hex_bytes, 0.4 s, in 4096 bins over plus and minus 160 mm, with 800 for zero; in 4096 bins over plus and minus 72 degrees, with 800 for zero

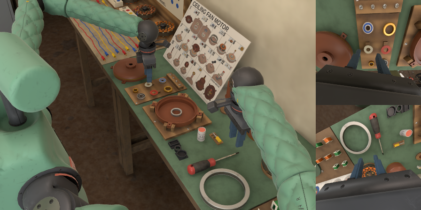R 231 791 775, 0 100 0, -31 0 95, 31. L -45 901 1250, 0 100 0, 20 0 -98, 45. Camera 963, 0 65 76, 100 1 0

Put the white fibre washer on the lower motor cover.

9664BFB167FA809869B8180680180F800800800978
